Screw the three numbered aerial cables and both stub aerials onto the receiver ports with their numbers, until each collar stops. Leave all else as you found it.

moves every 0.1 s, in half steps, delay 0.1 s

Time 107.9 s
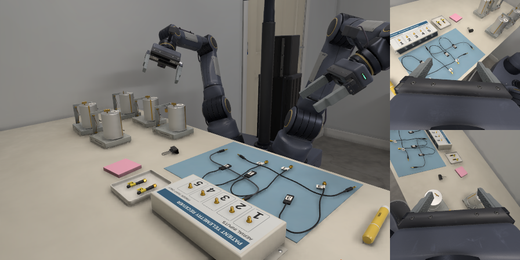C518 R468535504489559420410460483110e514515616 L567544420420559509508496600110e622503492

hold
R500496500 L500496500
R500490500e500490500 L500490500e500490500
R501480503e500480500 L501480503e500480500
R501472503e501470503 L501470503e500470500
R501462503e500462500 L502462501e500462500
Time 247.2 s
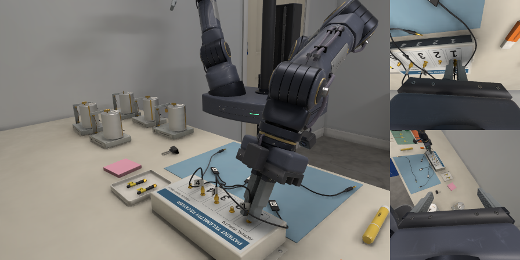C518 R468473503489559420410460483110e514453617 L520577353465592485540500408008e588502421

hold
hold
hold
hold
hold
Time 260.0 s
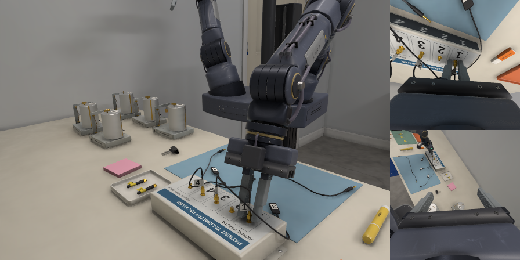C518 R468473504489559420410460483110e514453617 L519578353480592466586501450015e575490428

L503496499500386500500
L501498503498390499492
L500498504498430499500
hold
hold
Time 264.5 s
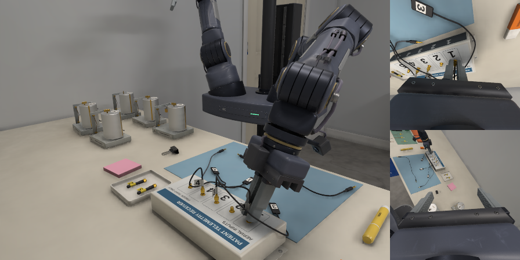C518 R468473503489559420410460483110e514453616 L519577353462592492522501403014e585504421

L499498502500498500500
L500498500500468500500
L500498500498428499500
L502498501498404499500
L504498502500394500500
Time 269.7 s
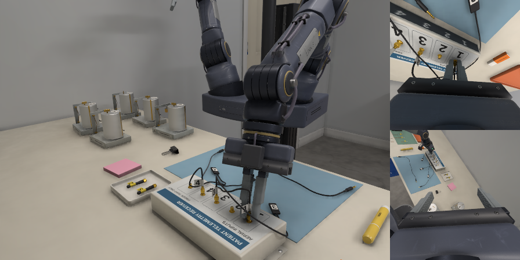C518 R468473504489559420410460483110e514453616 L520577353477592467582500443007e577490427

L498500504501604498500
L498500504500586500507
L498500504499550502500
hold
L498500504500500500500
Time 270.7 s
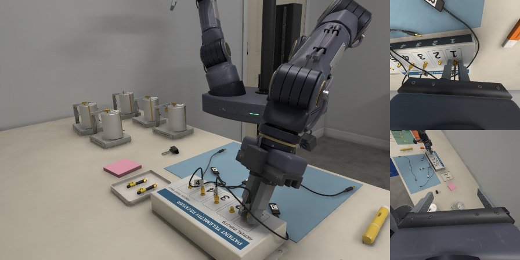C518 R468473504489559420410460483110e514453617 L519578353467592479554500416014e584496423

L503496499500394500500
L502496501500392500500e409496536
L502498501500388500500
L504498502500382500493
L501498503498408499500
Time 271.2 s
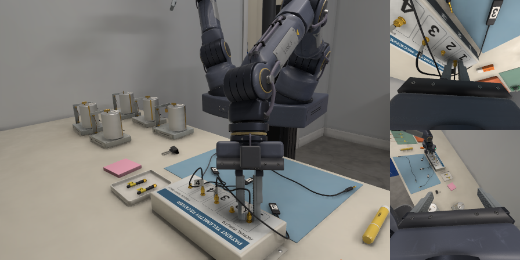C518 R468473504489559420410460483110e514453616 L520578353500592461600500500014e562491433

L500498504498452499500
hold
L502498501500502500500
L500500500502536501500
L500500500502582501497
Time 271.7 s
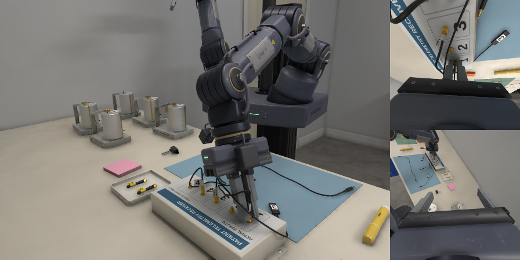C518 R468473504489559420410460483110e515453617 L520578353516592464591500541008e554499435

L500500500500610500500
L499500502500614500500
L499500502500612500500
L498500504500604500500
L498500504500604500500
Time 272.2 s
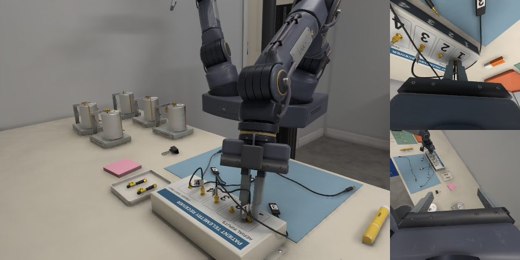C518 R468473504489559420410460483110e514453616 L520578353481592465589500454008e574489429

L496500503500606500500
L498500504500604500506
L498500504500572500500
L500500504500534500500
L501498503498508499500
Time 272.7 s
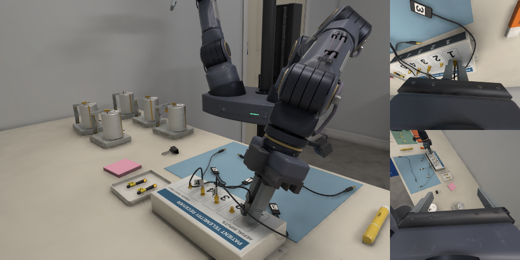C518 R468473503489559420410460483110e514453617 L519578353461592492521501402014e584505421

L502498501498492499500
L500498500500458500500
L500500500500422500500e505444513
L502498501500400500500
L502498501500396500500
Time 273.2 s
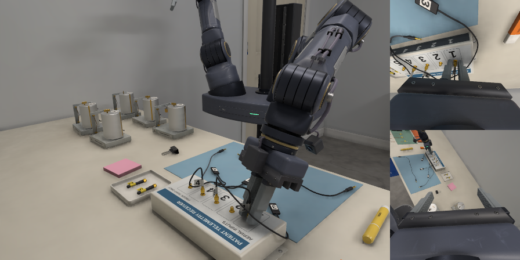C518 R468473503489559420410460483110e514453617 L519578353465592482545500411014e585499422

L502496501500394500500
L504496502500394500500
L504496502500392500500
L503498499500386500500
L502498501498388499493
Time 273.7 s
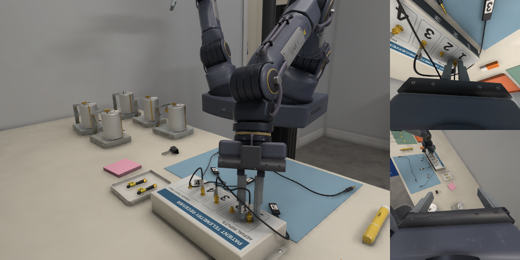C518 R468473504489559420410460483110e514453616 L520578353495592462599500487014e566490432

L500498504498428499500
hold
L502498501499496502500
hold
L502498501500500500497
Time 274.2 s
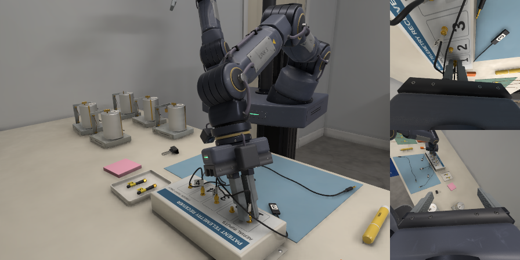C518 R468473504489559420410460483110e514453617 L520578353515592464592500539008e554498435

hold
hold
L499498502
hold
L500498500500526500500
L500500500500574500500
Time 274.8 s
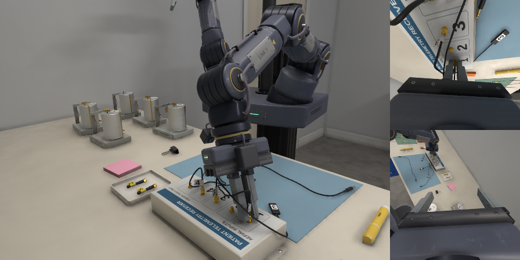C518 R468473504489559420410460483110e514453617 L520578353515592464593500538008e554499435

L500500500501606503500
L500500500502616501500
L499500502500610500500e600500460
L497500501500608500500
L497500501500606500500
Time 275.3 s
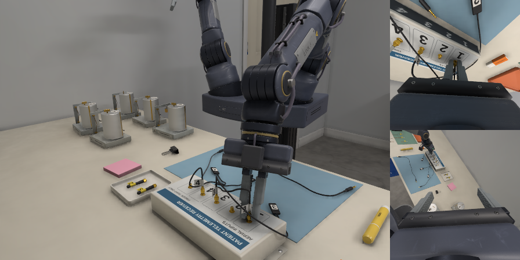C518 R468473504489559420410460483110e514453616 L520578353479592467585500447008e574489429

L496500503500604500500
L496500503499604502506
L498500504499578502500
L498500504499538502500
hold
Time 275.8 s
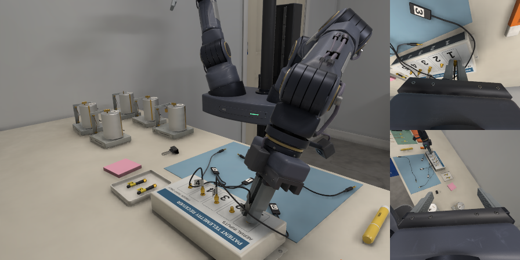C518 R468473503489559420410460483110e514453616 L520578353461592494517501401008e584506421

L496500503498496499500
L499498502498464499500e499460506
L500498500500424500500
L504498500500402500500
L504498502500394500500
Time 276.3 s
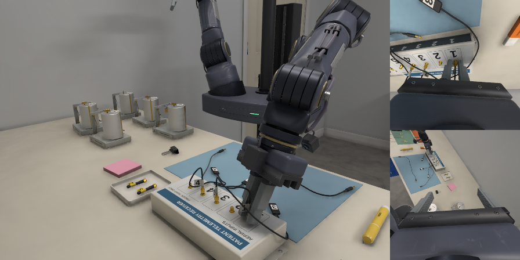C518 R468473504489559420410460483110e514453617 L519578353466592480551500414014e584499422

L502496501500394500500
L502498501500390500500
L502498501500390500500
L504498500500384500500
L504498502500386500493
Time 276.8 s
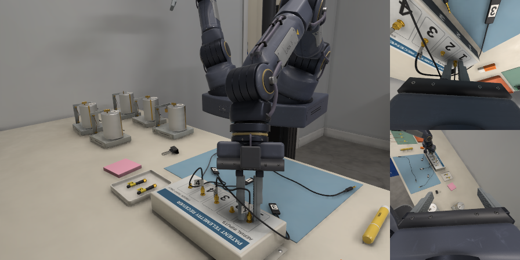C518 R468473504489559420410460483110e514453616 L520578353498592461600500495014e564489432

L500498504498424499500
L500498504498468499500
R504498502
hold
hold
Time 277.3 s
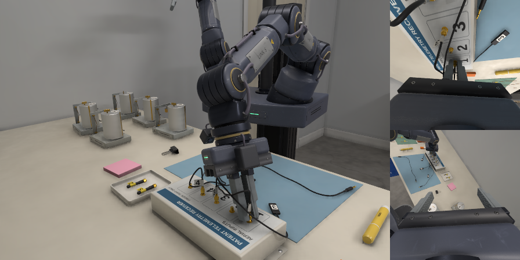C518 R468473504489559420410460483110e515453617 L520578353516592464592500540008e552498436

L501498498500540500497
L500498500502580501500
L500498500502594501500
L499498502500594500500
L499498502500594500500
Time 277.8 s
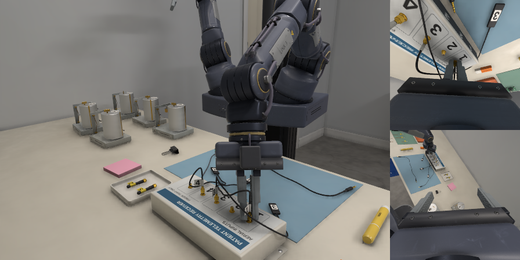C518 R468473504489559420410460483110e514453616 L520578353494592462599500486007e561490434

L499498502500596500500
L498498504500598500500
L498498504498590499500
L499498502498556499500
hold
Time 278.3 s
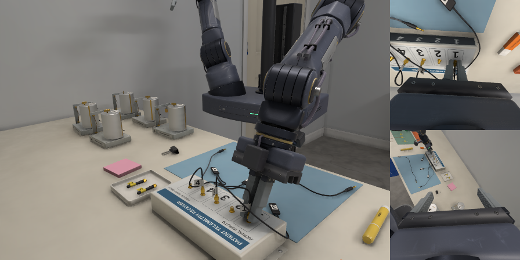C518 R468473503489559420410460483110e514453616 L520578353467592478557500418007e581493425

hold
L499498502
L499498502500506500500
L498498504500540500500
L498498504500570500500
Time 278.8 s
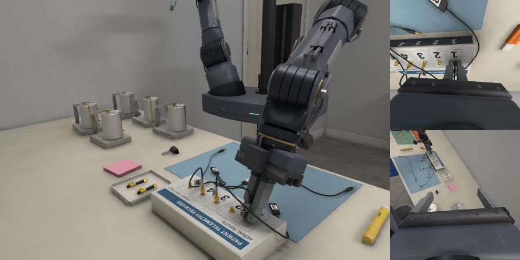C518 R468473503489559420410460483110e514453616 L520578353465592484543500410007e584498423

L498498504500554500500
L498498504499522502500
hold
hold
hold
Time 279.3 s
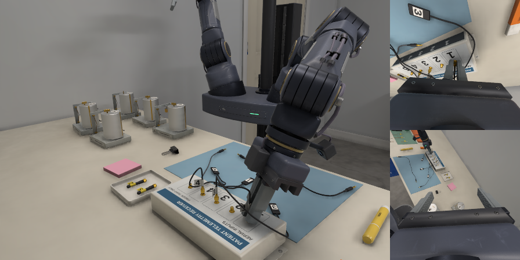C518 R468473504489559420410460483110e514453617 L519578353461592493519500402007e583504421

hold
L499498502500524500500
L498498504500542500500
L498498504500532500500
hold
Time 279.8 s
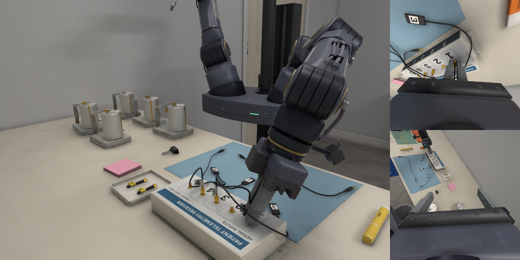C518 R468473503489559420410460483110e514453616 L519578353461592501499501400007e579511421

hold
hold
L498498504500504500507
L498498504500506500500
L498498504500500500500
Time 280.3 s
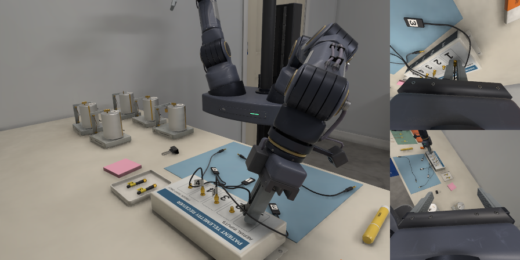C518 R468473503489559420410460483110e514453617 L519578353461592502496501400007e578512421

L499498502500490500500
L499498502498464499500
L502498501498438499500
L504496502500422500500
L502498501500412500500e497436519
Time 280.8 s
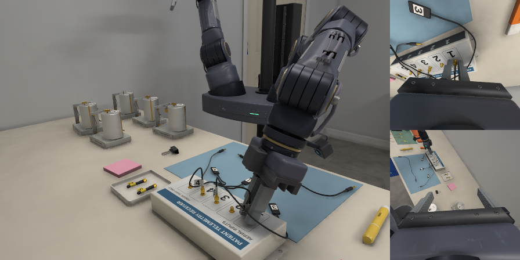C518 R468473504489559420410460483110e514453617 L519578353463592489528500404014e583504421

L502498501500402500500
L502498501500396500500
L502496501500398500500
L502498501500396500500
L504498502500390500500
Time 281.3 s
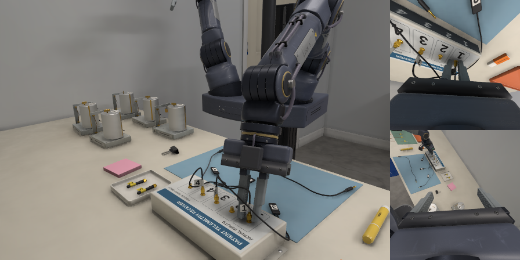C518 R468473504489559420410460483110e514453616 L519578353485592464593500463014e573489429

L504498502498392499500
L502498501498400499493
L501498503500436500500
L501498503500478500500
hold
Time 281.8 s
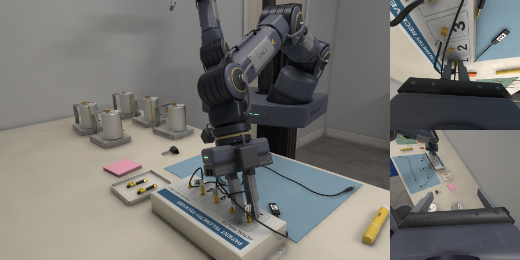C518 R468473504489559420410460483110e514453616 L520578353515592464592500539014e553498435

hold
hold
L501500503500500500497
hold
hold
